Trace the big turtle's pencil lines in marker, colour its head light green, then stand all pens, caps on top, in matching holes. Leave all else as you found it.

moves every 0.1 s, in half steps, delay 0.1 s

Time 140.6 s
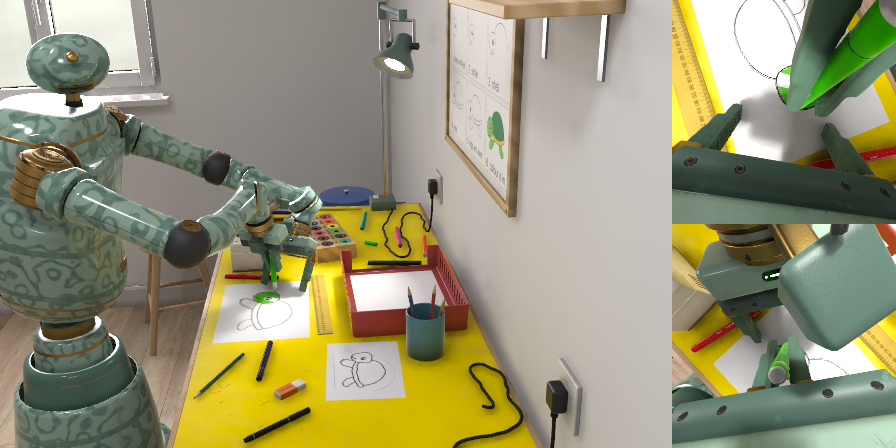C520 R454672656516594531589499455012e422621570 L457687658473581448411500545101e413627724

R488502505
R488502505
R490500503
R494494503
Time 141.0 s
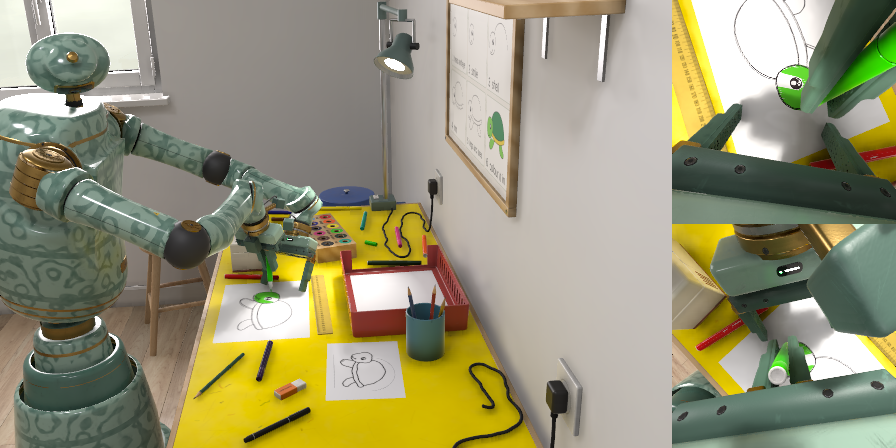C520 R452672657516594531589499455012e422622571 L457687658473581448411500545101e413627724

R498488498
R503490488
R505498473
R505502467
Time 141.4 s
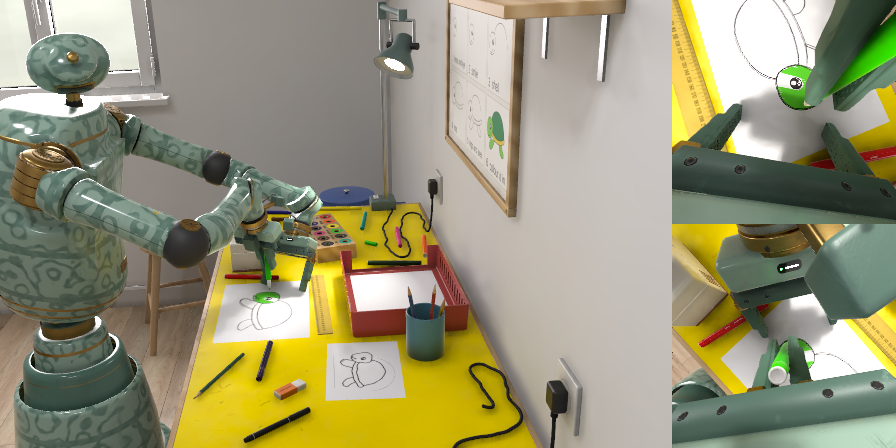C520 R452670655516594531589499455012e422621569 L457687658473581448411500545101e413627724

R505506469
R504508481
R501510494
hold
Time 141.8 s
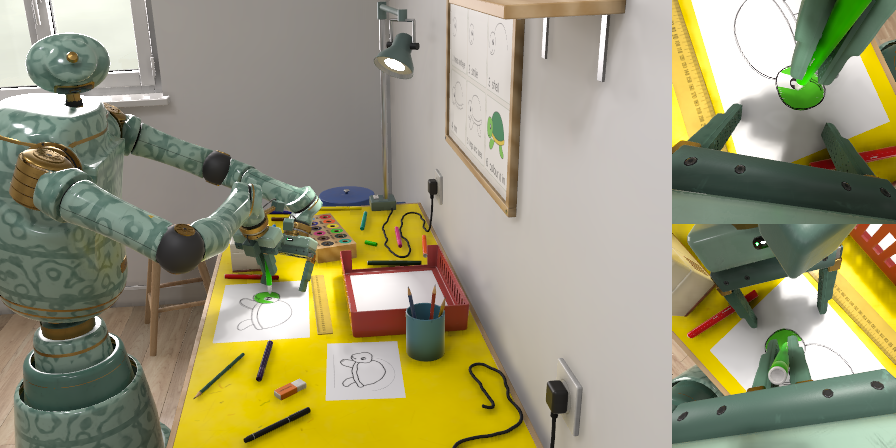C520 R452672650516594531589500455012e420621564 L457687658473581448411500545101e413627724

hold
R513502493
R525502487
R531502485
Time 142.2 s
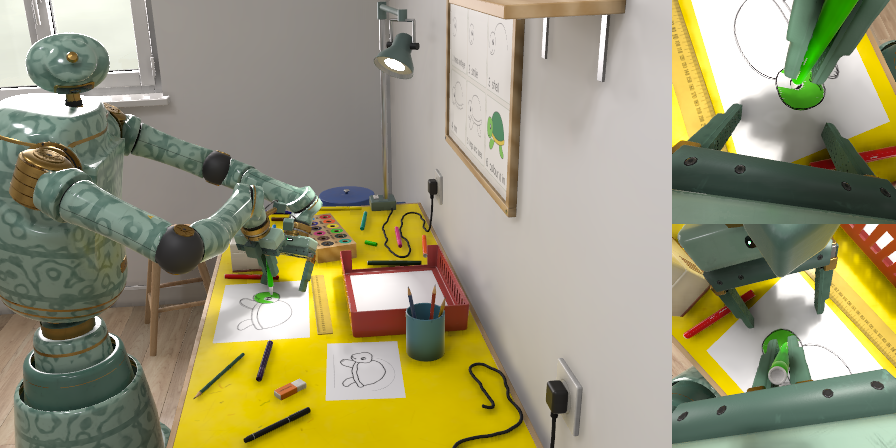C520 R454672649516594531589500455012e420621564 L457687658473581448411500545101e413627724

R527502485
R506502495
R487502505
R475502511
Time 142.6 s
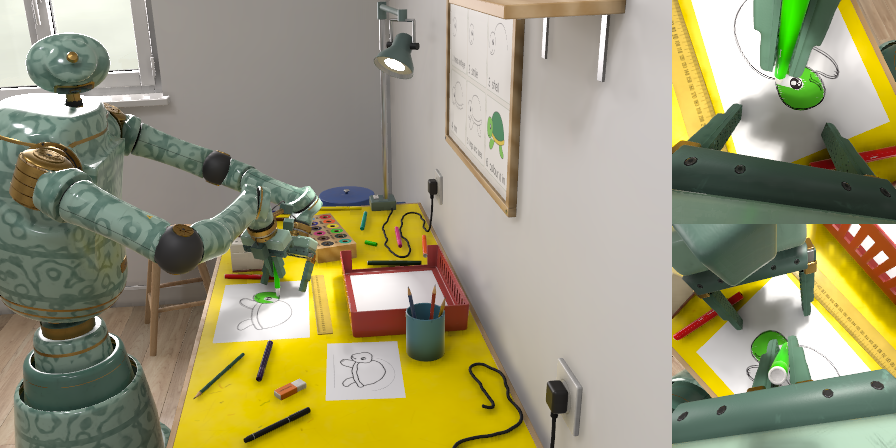C520 R457672647516594531589499455012e420621563 L457687658473581448411500545101e413627724

R477502511
R496502502
R515502492
R525502487
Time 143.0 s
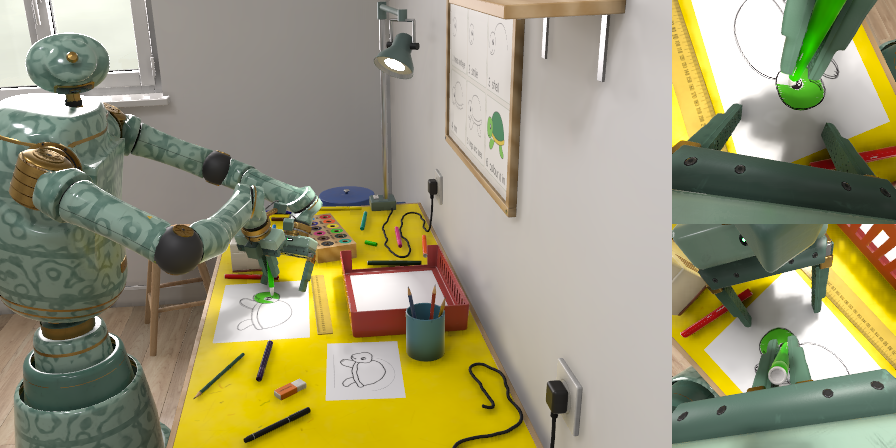C520 R454672648516594531589500455012e420621563 L457687658473581448411500545101e413627724

R525502487
R508502495
R488502503
R477502511
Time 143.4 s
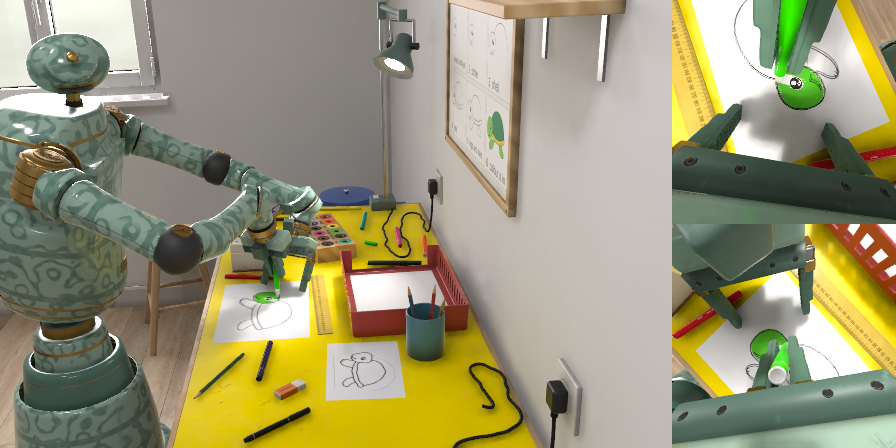C520 R457672646516594531589499455012e420621562 L457687658473581448411500545101e413627724

R479502510
R496502500
R513502493
R523502488
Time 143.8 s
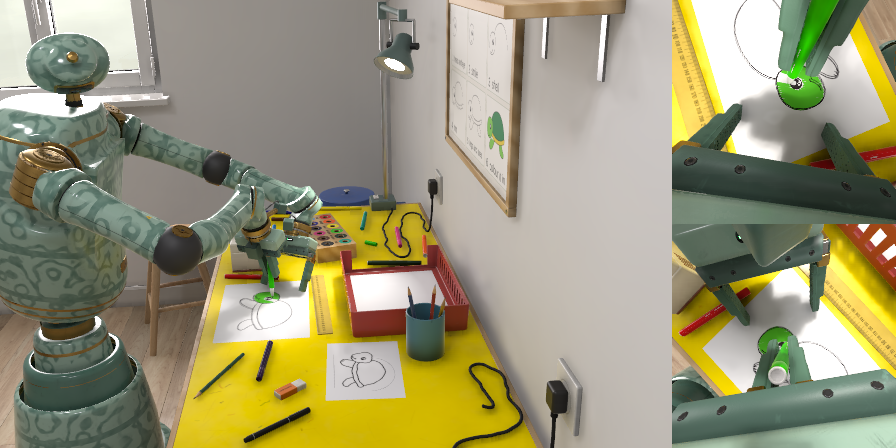C520 R454672647516594531589500455012e420621562 L457687658473581448411500545101e413627724

R523502488
R506502495
R487502505
R479502510
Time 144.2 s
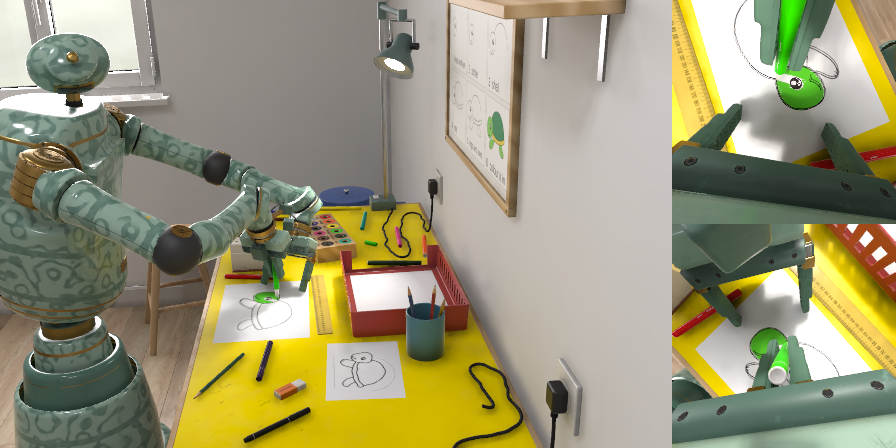C520 R457672645516594531589499455012e419621562 L457687658473581448411500545101e413627724

R481502508
R496502500
R513502493
R523502488
